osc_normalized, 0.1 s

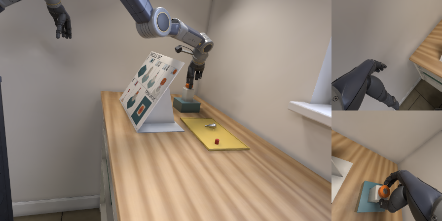R 675 -341 969, 0 0 -100, 91 42 0, 42, tips 15 18 124, 23 75 125, 6 76 125, -10 39 64, -22 39 59. L 387 199 1131, 0 0 -100, -91 -42 0, 96, tips 15 12 123, 21 -106 124, 4 -106 125, -13 -107 122, -28 -104 102. Base. Camera -421 -699 1184, 88 38 -30, 43 -90 12

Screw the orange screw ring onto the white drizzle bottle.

[-0.002, 0.004, 0.000, 0.000, 0.002, -0.215, 0.13, 0.000, 0.000, 0.000, 0.000, 0.000, 0.000, 0.000, 0.000, 0.000, 0.000, 0.000, 0.000, 0.000, 0.000, 0.000, 0.000, 0.000, 0.000, 0.000, 0.000, 0.000, -1.00, 0.000, 0.000, 0.000, 0.000, 0.000, 0.000, 0.000, 0.000, 0.000, 0.000, 0.000, 0.000, 0.000, 0.000, 0.000, 0.000, 0.000, 0.000]
